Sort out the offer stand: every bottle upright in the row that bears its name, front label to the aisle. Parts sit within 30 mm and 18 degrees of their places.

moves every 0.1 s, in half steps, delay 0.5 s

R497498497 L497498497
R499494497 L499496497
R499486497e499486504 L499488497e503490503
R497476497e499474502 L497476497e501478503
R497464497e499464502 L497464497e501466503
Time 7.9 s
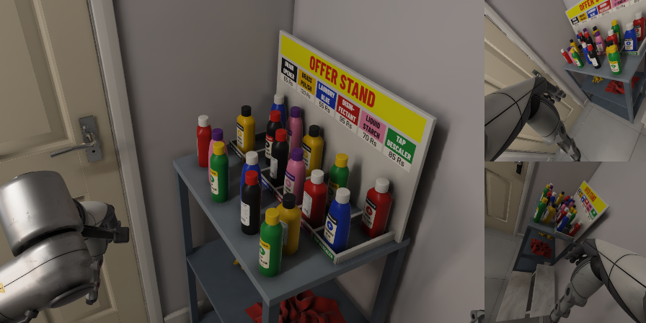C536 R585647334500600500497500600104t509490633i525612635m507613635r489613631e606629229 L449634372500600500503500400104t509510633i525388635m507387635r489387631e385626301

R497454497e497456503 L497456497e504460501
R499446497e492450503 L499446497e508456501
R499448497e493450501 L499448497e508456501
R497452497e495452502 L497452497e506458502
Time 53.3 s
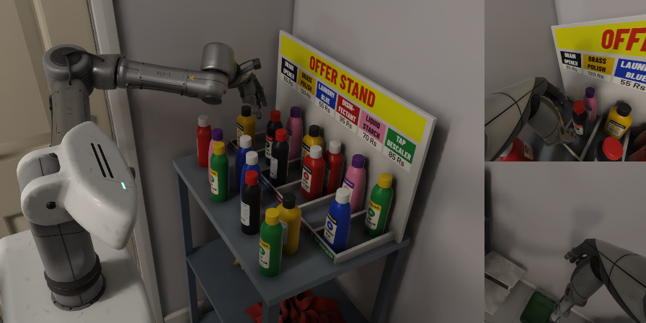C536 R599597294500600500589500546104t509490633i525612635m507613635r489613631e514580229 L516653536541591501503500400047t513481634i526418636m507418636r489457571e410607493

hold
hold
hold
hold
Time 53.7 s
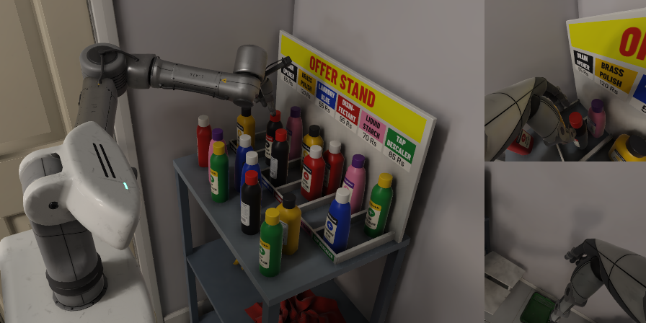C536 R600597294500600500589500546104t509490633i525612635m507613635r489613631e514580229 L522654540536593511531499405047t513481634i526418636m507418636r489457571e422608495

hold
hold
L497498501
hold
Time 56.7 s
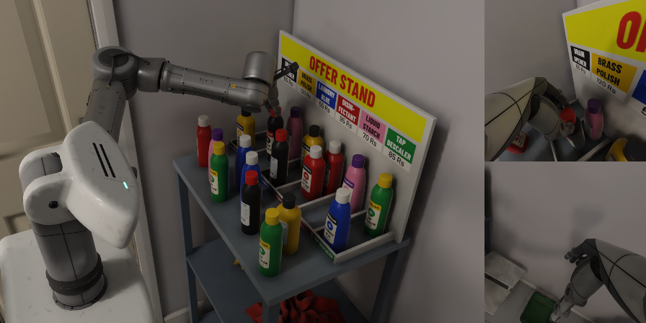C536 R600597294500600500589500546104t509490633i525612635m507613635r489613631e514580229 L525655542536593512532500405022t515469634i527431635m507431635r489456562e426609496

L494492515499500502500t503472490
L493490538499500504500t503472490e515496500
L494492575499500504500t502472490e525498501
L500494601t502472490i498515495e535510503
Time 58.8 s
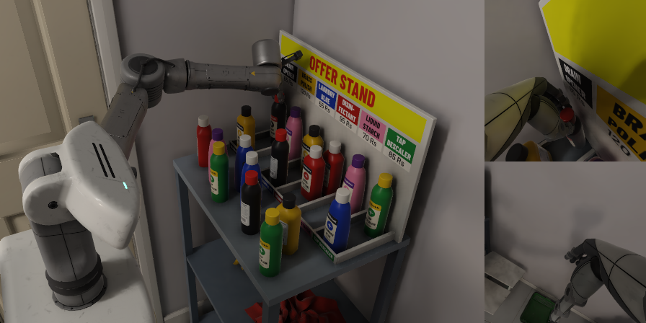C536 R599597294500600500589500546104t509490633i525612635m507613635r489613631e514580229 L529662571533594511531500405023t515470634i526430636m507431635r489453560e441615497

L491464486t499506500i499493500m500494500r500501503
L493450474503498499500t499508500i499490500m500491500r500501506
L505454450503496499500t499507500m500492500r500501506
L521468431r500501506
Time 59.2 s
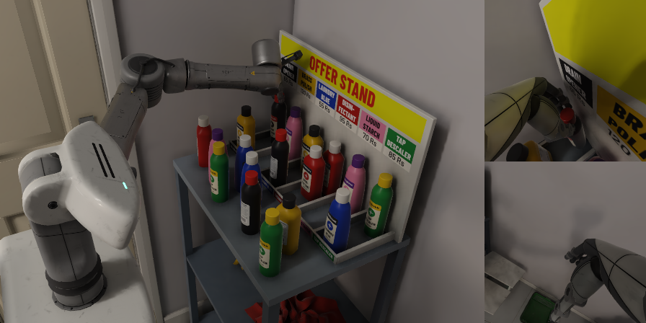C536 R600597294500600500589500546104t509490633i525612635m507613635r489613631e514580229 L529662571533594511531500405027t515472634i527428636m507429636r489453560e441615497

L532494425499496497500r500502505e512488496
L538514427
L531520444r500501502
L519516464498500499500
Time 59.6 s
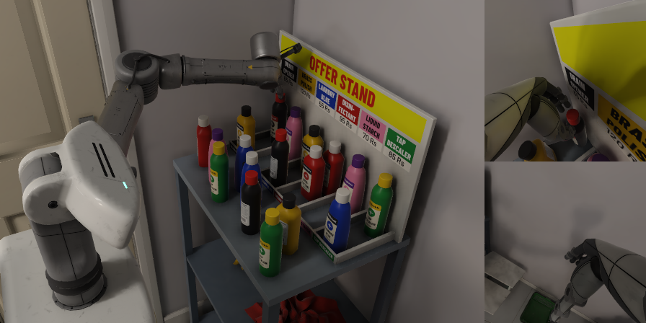C536 R599597294500600500589500546104t509490633i525612635m507613635r489613631e514580229 L529653565534593513532501405043t514479634i526419636m507420635r489455566e438611496

L507508483
hold
hold
hold
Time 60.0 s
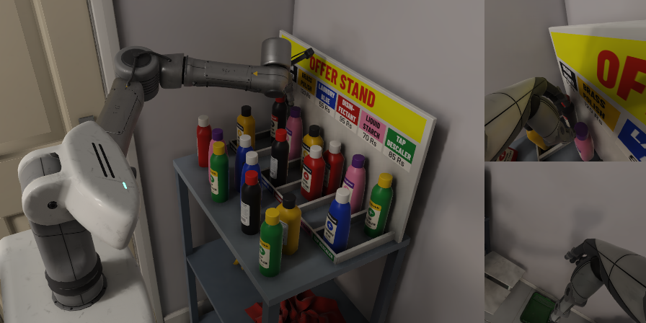C536 R600597294500600500589500546104t509490633i525612635m507613635r489613631e514580229 L536655551535593513534501406046t513481634i526418636m507418636r490457571e440610496

L510516502t500498500i500503500m500502500
L519532506t501495500i500507500m500506500
L516536504t501492500i500510500m500509500
L506526502t502490500i500511500m500510500
L498516499t502490500i500507499m500506499
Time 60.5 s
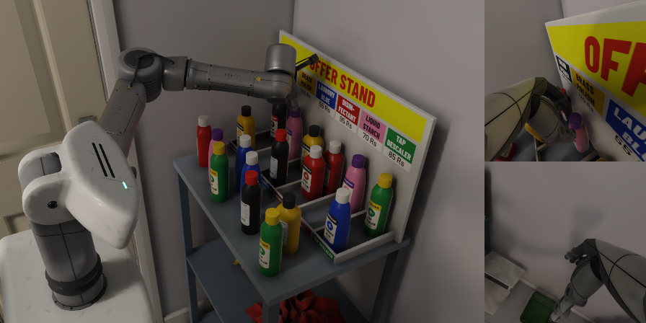C536 R599597294500600500589500546104t509490633i525612635m507613635r489613631e514580229 L537656549535593513534500406047t513481634i526418636m507418636r490457571e440611496

L496506499t501492500i500506499m500506499
Lt500497499i499505499m500503499
L498502499t501487495i498511497m499508497r500500498
Lt502476491i497515495m499512495r500500497
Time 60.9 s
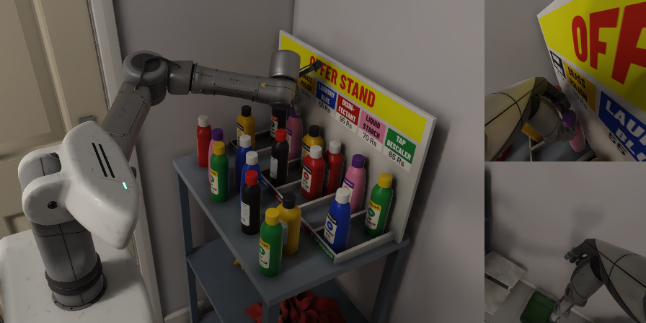C536 R600597294500600500589500546104t509490633i525612635m507613635r489613631e514580229 L540662550535593513534500406033t514475634i526426636m507425636r490457571e444614496

Lt503472490i497516495m499513495r500500497
Lt503472490r500500497
Lt502472490i498516495r500500497
L499492497t502473490r500500497
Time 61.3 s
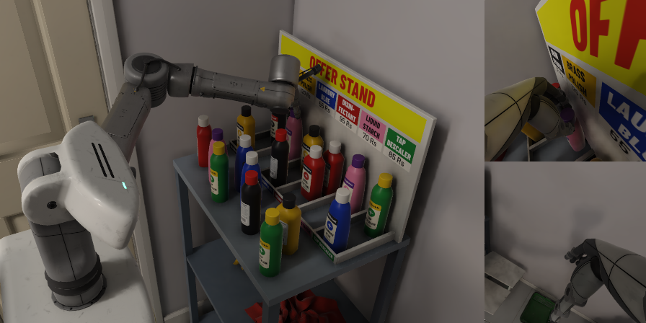C536 R599597293500600500589500546104t509490633i525612635m507613635r489613631e514580229 L540663550535593513534500406025t515471634i526430636m507430635r490457571e444614496

L498478499t502473490r500500497
L498454499t502473490r500499497
L496438499t502473490r500499497e505476493
L495450496t502473490e505478493
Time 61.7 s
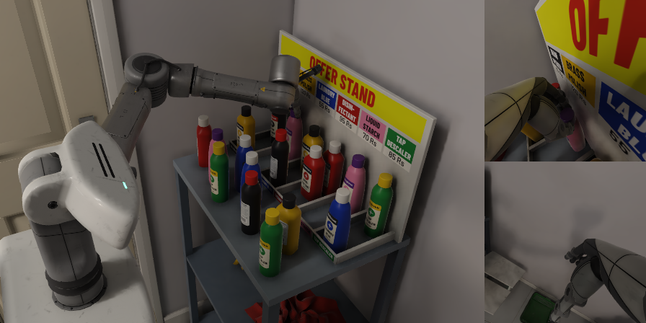C536 R599597294500600500589500546104t509490633i525612635m507613635r489613631e514580229 L540663550535593513534500406022t515469633i525431636m506431635r490456567e444614496

Lt502473490r500499498
Lt502473490
Lt502473490i497517494r499498499
L499494497t502473490
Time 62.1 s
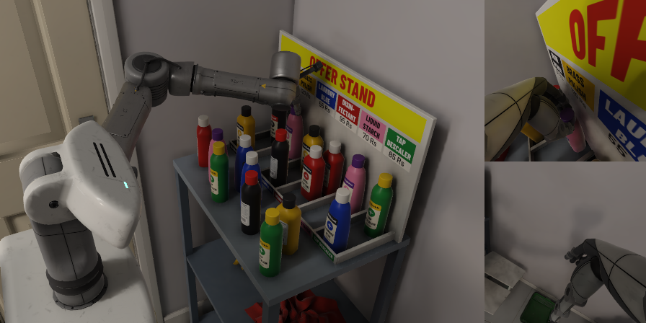C536 R600597294500600500589500546104t509490633i525612635m507613635r489613631e514580229 L540658550535593513534500406022t515469633i526431636m506431635r490456563e444611496

L502474490502500501500t502473490
L505450483503500503500t502473490
L501420475t501473490m500512495
L498398467501498503500t501473490
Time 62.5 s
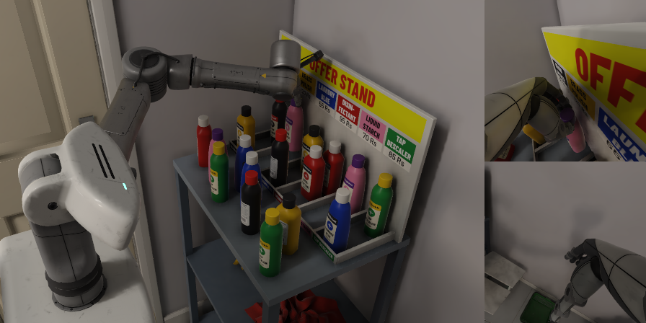C536 R600597294500600500589500546104t509490633i525612635m507613635r489613631e514580229 L540654550535593513534500406022t515469633i526431636m506431635r489455561e444610495

L491386453t501473490e506458485
L488388437500496500500t501473490e505452483
L495402416t501473490e511458483
L510422400500496500500t501473490e525466482
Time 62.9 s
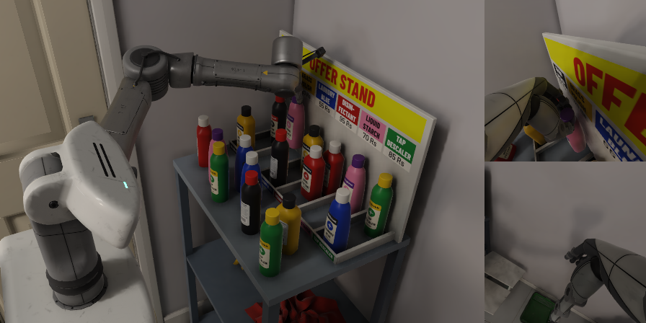C536 R599597294500600500589500546104t509490633i525612635m507613635r489613631e514580229 L541648548534593514534501406022t515469633i526431636m506431635r489453560e445607494

L529448389499496502500t501473490e543468478
L545470382497496501500t501473490e557472475
L551486378497496501500t501473490e564472470
L551496378500496500500t501473490e562454458
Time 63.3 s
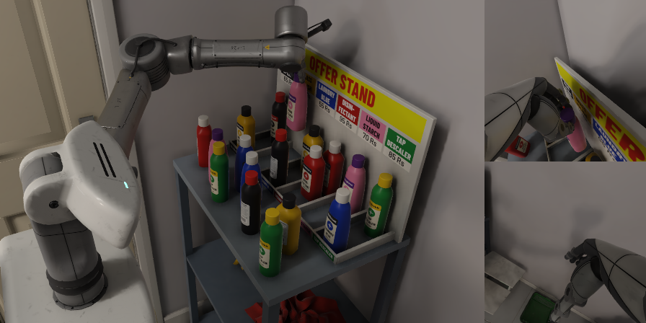C536 R599597294500600500589500546104t509490633i525612635m507613635r489613631e514580229 L539625538533593515536502407022t515469633i527431636m506431635r489453560e445598491

L548510379500496500500t501473490e556436445
L542526385500496500500t501473490e553438442
L530556409497496501500t501473490e549466457
L520586435497494501500t501473490e544500481
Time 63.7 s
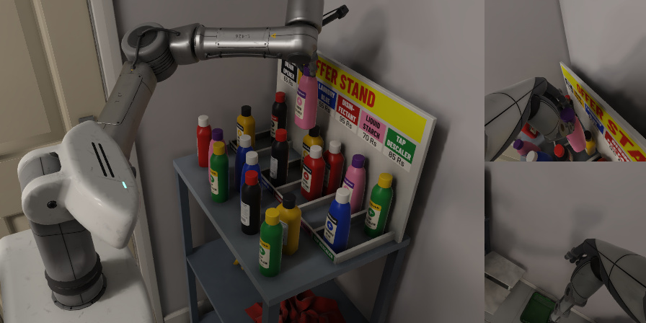C536 R600597294500600500589500546104t509490633i525612635m507613635r489613631e514580229 L546616514533593515539502408022t515469633i527431636m506431635r489453560e455592486

L514610458t501473490e544528498
L512622475498496499500t501473490e543542506
L511620483498496499500t501473490e543546506
L509608488500496500500t501473490e541546506
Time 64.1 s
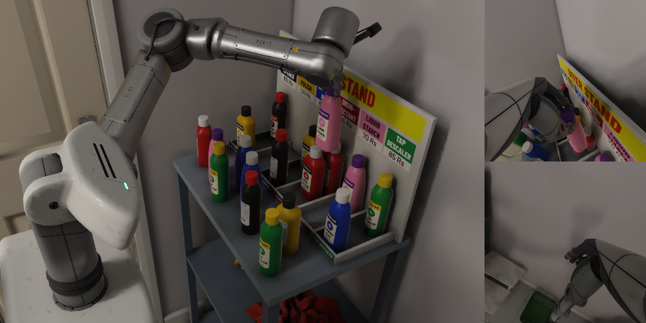C536 R600597293500600500589500546104t509490633i525612635m507613635r489613631e514580229 L556620490532593517542502409022t515469633i527431636m506431635r489453560e465581476

L505584493t501473490e533540504
L501560496498498499500t501473490e523530503
L498538499t501473490
L496522500t501473490
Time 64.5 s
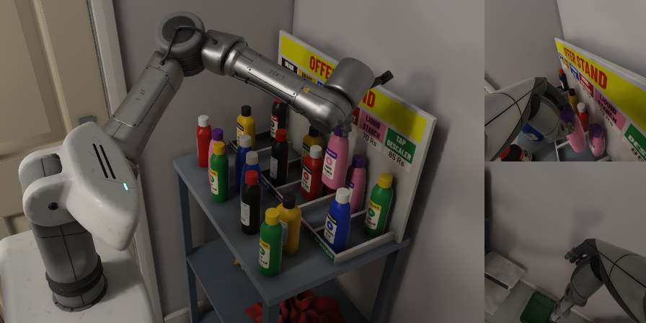C536 R600597294500600500589500546104t509490633i525612635m507613635r489613631e514580229 L560644482531593518545502411022t515469633i527431636m506431635r489453560e473588476

L496508500t501473490
Lt501473490
Lt500473490
Lt500473490
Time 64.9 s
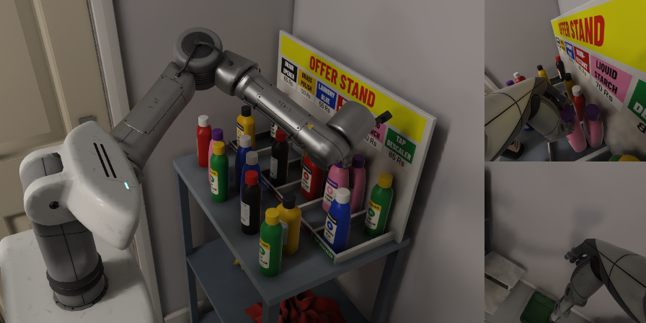C536 R600597293500600500589500546104t509490633i525612635m507613635r489613631e514580229 L562661480531593518547502412022t515469633i527431636m506431635r489453560e478594477

L497500501t500479494i497513496m500509497
L497498501t500493498i499504499m500503499
Lt500501500i500499500m500499500
hold
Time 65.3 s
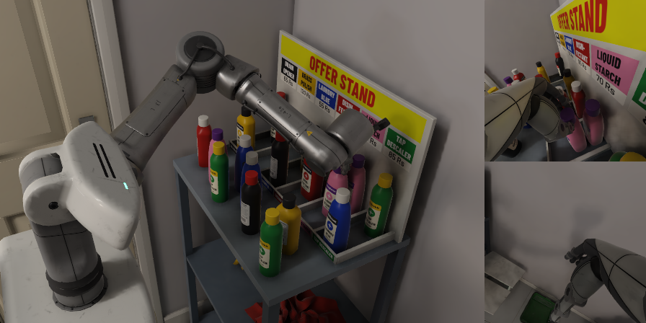C536 R600597293500600500589500546104t509490633i525612635m507613635r489613631e514580229 L562663480531593518547501412022t515469633i527431636m506431635r489453560e478595477

L496496500i500499500m500499500
L494490500t500501500m500499500
L491482501t500502500i500497500m500497500
L484462509501500498500t499506500i500492500m500493500r500501503
L476444527500500494500t499509500i499489499m500490500r500501506
L466452564502500490500m500492500
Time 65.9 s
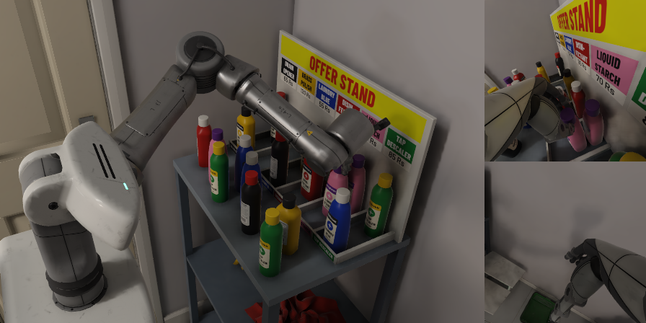C536 R600597293500600500589500546104t509490633i525612635m507613635r489613631e514580229 L562663480531593518547501412026t515471634i527429636m507429635r489453560e478595477

L458472600504500489500i499496500r500501506e428504536
L458498621505498487500r501502505e429516538
L460514626508496486500i500501500e434526536
L466524622508498486500r500501502e444532532
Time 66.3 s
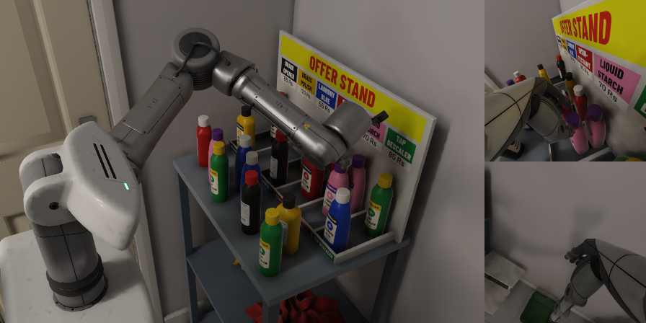C536 R600597293500600500589500546104t509490633i525612635m507613635r489613631e514580229 L560656482533593518547501412039t514477634i526421636m507423635r489454563e473592479

L471528611507498488500
L479524584506498491500r500500501
L487518553505500493500
L495510524
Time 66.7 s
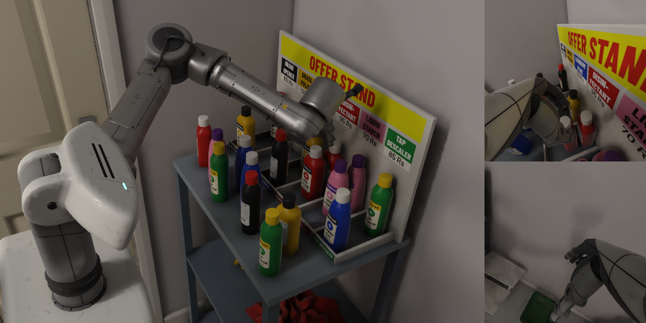C536 R599597294500600500589500546104t509490633i525612635m507613635r489613631e514580229 L552654506540589522548500412047t513481634i525417636m507418635r489456570e458594487

hold
hold
hold
L513514510t500499500i500501500m500502500
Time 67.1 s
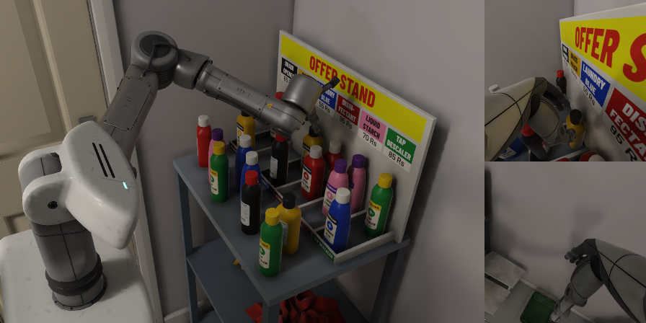C536 R599597294500600500589500546104t509490633i525612635m507613635r489613631e514580229 L548659525546585525549500413047t513481634i526418635m507418635r489457571e450600491

L527528519t501495500i500505500m500505500
L522532515t501492500i500508500m500508500
L507526503t502490500i500510500m500510500
L496516499t501490501i500511500m500511500e509504499
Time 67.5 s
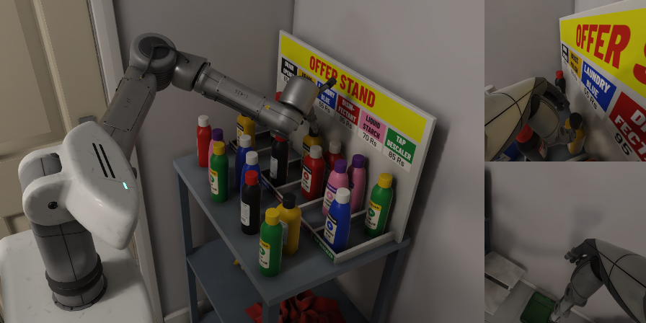C536 R600597293500600500589500546104t509490633i525612635m507613635r489613631e514580229 L548659525546585526549500413047t513481634i526418635m507418635r489456571e450601491

L494506498t501491501i500504500m500505500
Lt499504500i500502500m500499500
Lt501491497i499505499m500505498r500500499
L500502500t502480493i498511497m500512495r500500497
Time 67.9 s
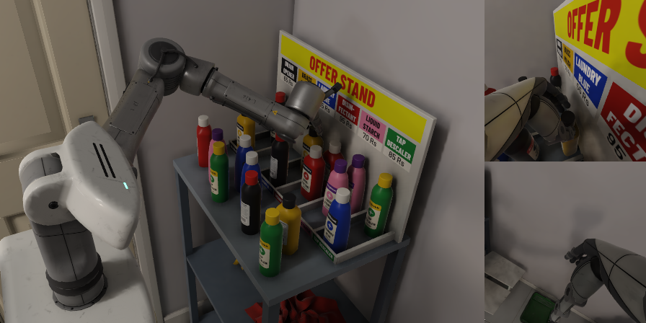C536 R600597294500600500589500546104t509490633i525612635m507613635r489613631e514580229 L552666528546585526549500413032t515474634i526426635m507426635r489456571e454604491

Lt502474492i498512496m499513495
Lt502473491i498513496m499514495r500500497
L498498499t503472490i498513495m499514494r500500497
L498490499t503472490m500513495r500500497
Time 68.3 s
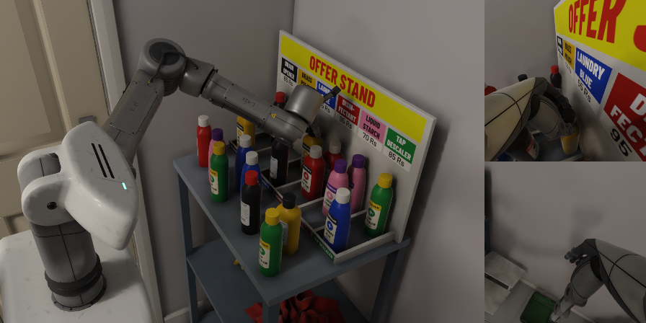C536 R599597293500600500589500546104t509490633i525612635m507613635r489613631e514580229 L552667528546585526549500413026t515472634i526430636m507429635r489456571e454604491

L497478501t502472490r500500497
L497454501t502473490r500499497
L496438499t502473490r500499497
L497452497t502473490r500499497
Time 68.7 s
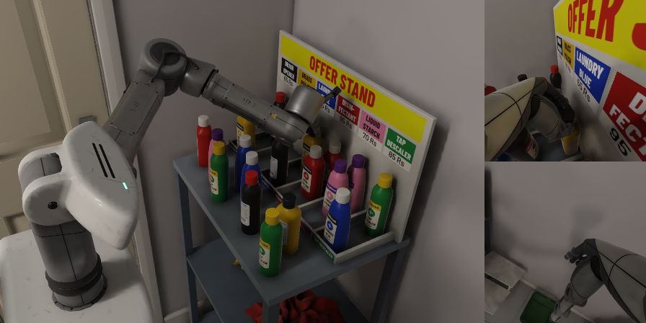C536 R600597293500600500589500546104t509490633i525612635m507613635r489613631e514580229 L552667528546585526549500413023t515470634i525431635m506431635r489456567e455604491

L497478497t502473490i498514495
Lt502473490r500499498
L497498501t502473490
Lt502473490r500498499
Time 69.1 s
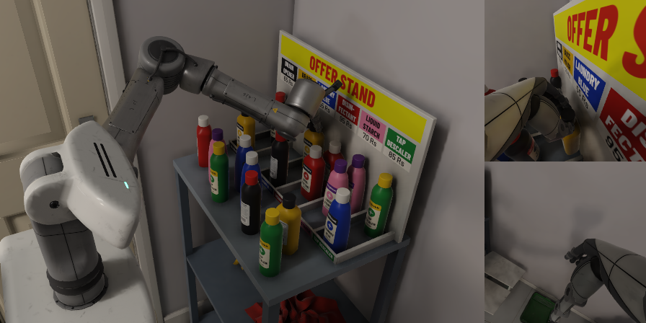C536 R600597294500600500589500546104t509490633i525612635m507613635r489613631e514580229 L552659528546585526549500413023t515470634i525430635m507431635r489456563e453601491

Lt502473490
L496494499t502473490
L496494499t502473490
Lt502473490
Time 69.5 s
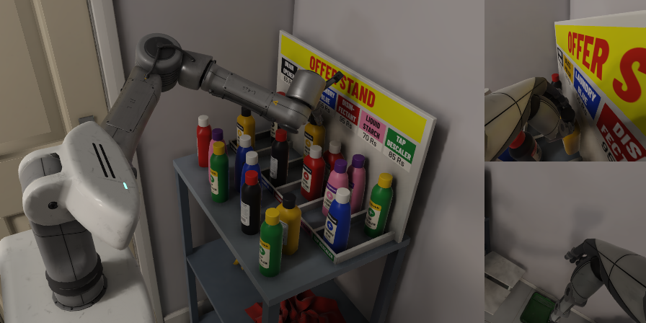C536 R600597294500600500589500546104t509490633i525612635m507613635r489613631e514580229 L552657528546585526549500413023t515470634i526431635m507431635r489454561e453601490

Lt502473490
Lt502473490
Lt502473490
L493494506499500502500t502473490
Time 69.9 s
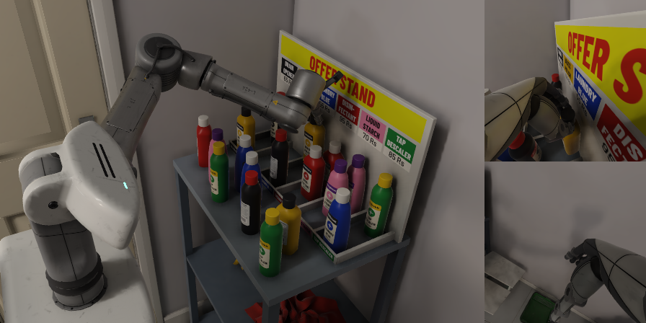C536 R600597294500600500589500546104t509490633i525612635m507613635r489613631e514580229 L552657528546585526549500413023t515470634i526431635m507431635r489453560e453601490

L488492519500500506500t502473490e503494497
L471490540500500506500t502473491e488496502
L447490563499502504500t502473491e460502510
L437502576t502473491e452510513
L452518578500502500500t502473490m499513494e472518510
L477534562503502499500t502473490e494522509
L495542535t502473490
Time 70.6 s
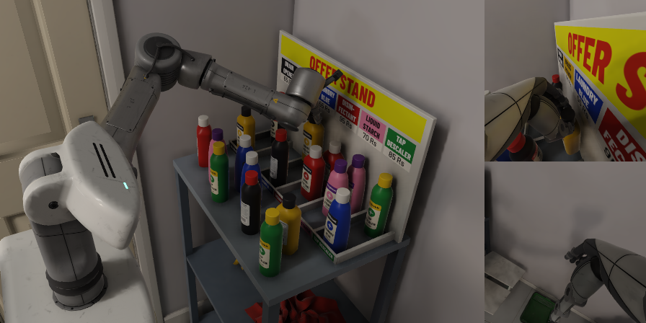C536 R600597294500600500589500546104t509490633i525612635m507613635r489613631e514580229 L550656531544586525549501413023t515470634i526431635m507431635r489453560e451600491

L502536512t502473491i498513496
L500524500t502473491
L497512497t502473491
Lt502473491
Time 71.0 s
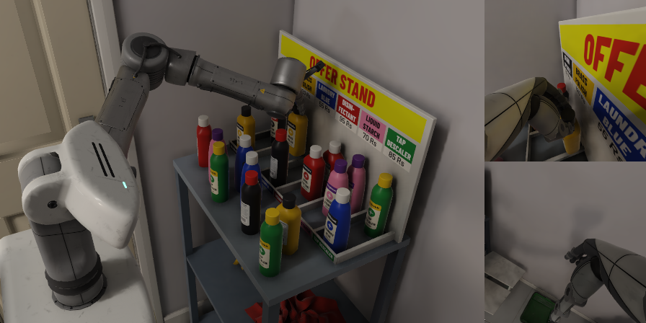C536 R599596294500600500589500546104t509490633i525612635m507613635r489613631e514580229 L540659547543587524547501412023t515470634i526431635m507431635r489453560e444603493

Lt502473491
Lt502473491
Lt501473490
Lt501473490
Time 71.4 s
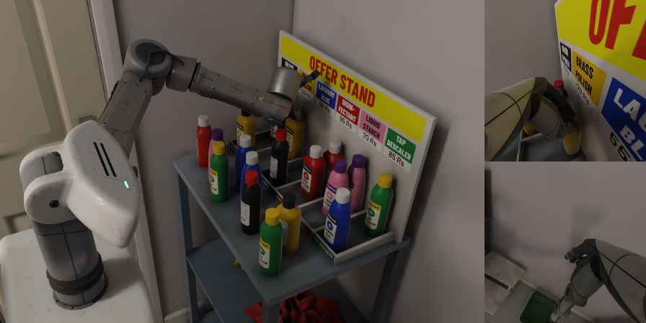C536 R600597294500600500589500546104t509490633i525612635m507613635r489613631e514580229 L540666550543587525547501412023t515470634i526431635m506431635r489453560e445606494

Lt501473491
L499496497t501473491
Lt501473491
Lt501473491
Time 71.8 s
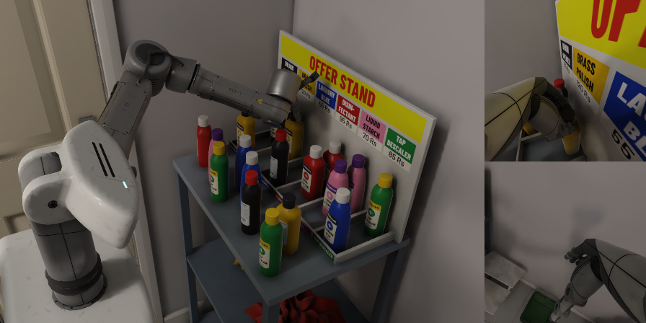C536 R600597294500600500589500546104t509490633i525612635m507613635r489613631e514580229 L540667550543587525547501412023t515470634i526431635m506431635r489453560e445606494

Lt501473491
Lt501473491
L499498497t501479493i499510497m500510496
L499496497t500493498i500504499m500503499
Lt500501500i500499500m500499500
L496496499
L496494499i499499500m500499500
L493490497t500501500i500499500
L489482496t500502500i500497500m500497500
L480466496t499506500i500493500m500493500r500501503
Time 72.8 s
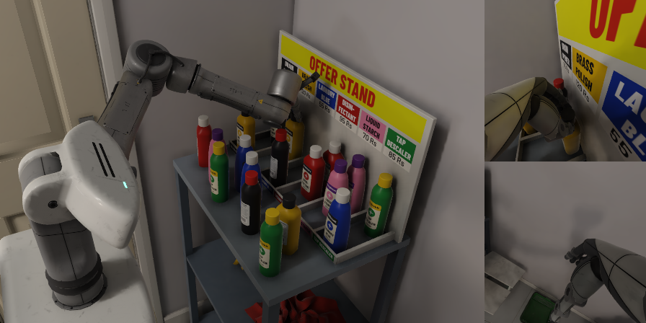C536 R600597294500600500589500546104t509490633i525612635m507613635r489613631e514580229 L541667550543587525547501412024t515471634i526430635m507431635r489453560e445606494

L468452504498496499500t499508500i500490500m500490500r500503506
L455448527499492497500m500492500r500503507
L447452552501488496500i500496500r500502507e473488498
L451472569501488496500e486496499
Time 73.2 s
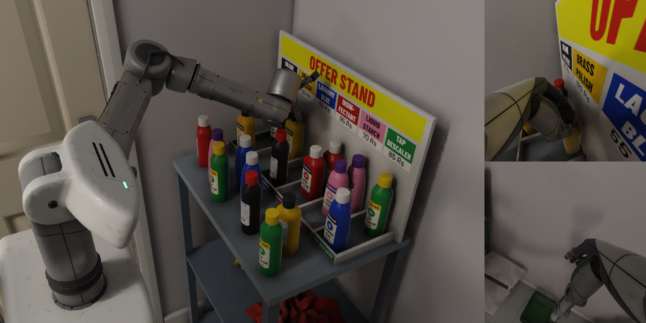C536 R600597294500600500589500546104t509490633i525612635m507613635r489613631e514580229 L540665549543587525547502412028t515472634i526428635m507429635r489453560e444605494

L460490572501488496500r500500503e499506502
L475504557501492498500
L486506535501494498500r500500501
L494502515
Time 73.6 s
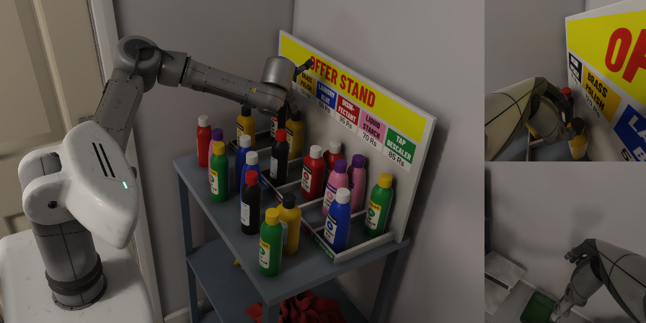C536 R599597293500600500589500546104t509490633i525612635m507613635r489613631e514580229 L533656553544586526550501414045t514480634i526418635m507419635r489456567e437602494

L497498503
hold
hold
L513514510t500499500i500502500m500502500
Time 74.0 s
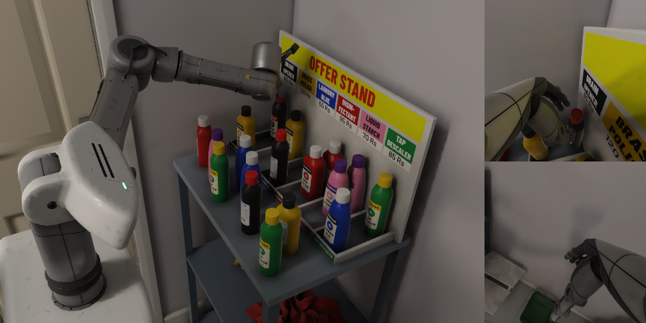C536 R600597294500600500589500546104t509490633i525612635m507613635r489613631e514580229 L526655567543585529556500417047t513481634i526418635m507418635r489456571e437604494

L525528519t501495500i500505500m500505500
L520532514t501492500i500509500m500509500
L507524505t502490500i500510500m500510500
L496514499t502490500i500511500m500511500
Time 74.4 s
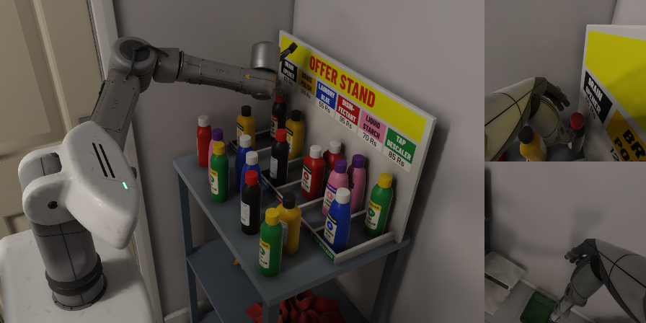C536 R599597294500600500589500546104t509490633i525612635m507613635r489613631e514580229 L525655568543585530557500418047t513481634i526418635m507418635r489456571e437604494

L495506496t501492500i500505500m500505500
Lt500498499i499503499m500501499
L500502500t501487496i498508497m500505497r500500498
Lt502477492i498514496m500511495r500500497
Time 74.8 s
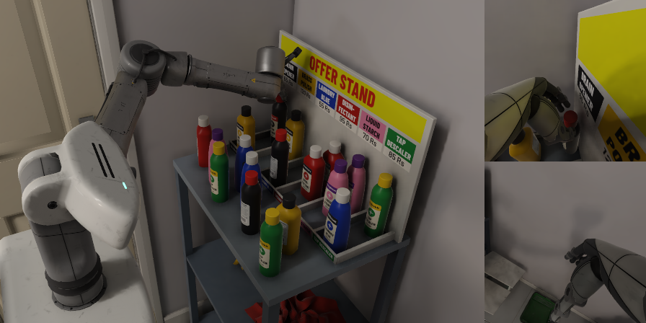C536 R600597294500600500589500546104t509490633i525612635m507613635r489613631e514580229 L529661571543585530557500418034t514475634i526424636m507425635r489456571e442607495

Lt502473490i498515495m499512495r500500497
Lt502473491i498516495m499513495r500500497
L497498497t502473491i497516495r500500497
L496490499t502473491r500500497
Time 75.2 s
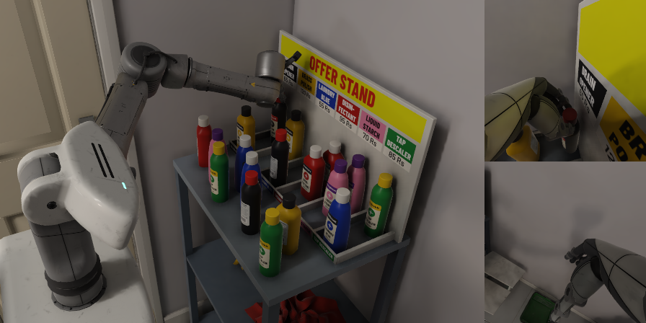C536 R599597293500600500589500546104t509490633i525612635m507613635r489613631e514580229 L529662571543585530557500418025t515471634i526429636m507431635r489456571e442607495

L498478499t502476492i497514496m500511496r500500497
L498454499t501480493i498513496m500509496r500499497e505482493
L499436497t502477492i498514495m500511495r500499497e506476491
L497448497t502474491i498516495m500512495
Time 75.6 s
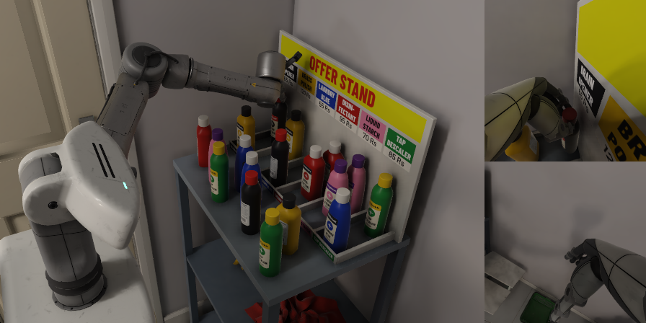C536 R599597294500600500589500546104t509490633i525612635m507613635r489613631e514580229 L529662571543585530557500418022t515469633i526430635m506432635r489456567e442607495

Lt502473490r500499498
Lt502473490
Lt502473490r500499499
Lt502474490r499499499
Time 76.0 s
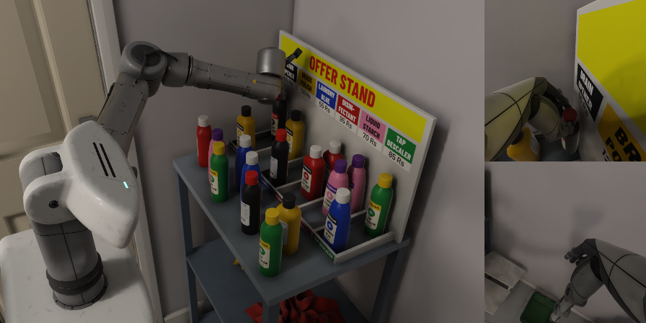C536 R600597294500600500589500546104t509490633i525612635m507613635r489613631e514580229 L529656571543585530557500418022t515469634i526430636m506432635r489456563e442604494

Lt502474491
L497496497500506500500t501475491
L501500498501514503500t501475491
L498508499500526504500t501475492
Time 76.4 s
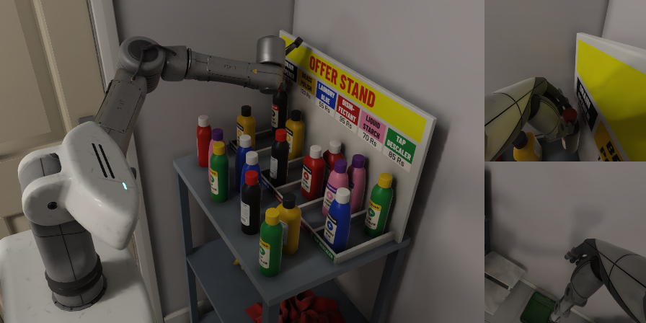C536 R600597294500600500589500546104t509490633i525612635m507613635r489613631e514580229 L529652571543585530557500418021t515469633i526430636m507432635r489455561e442604493

L492516499499536502500t501476492
L489524500500534500500t501476492m500511495
L489530500501524498500t501476492i498515495
L494528498501514498500t501476492
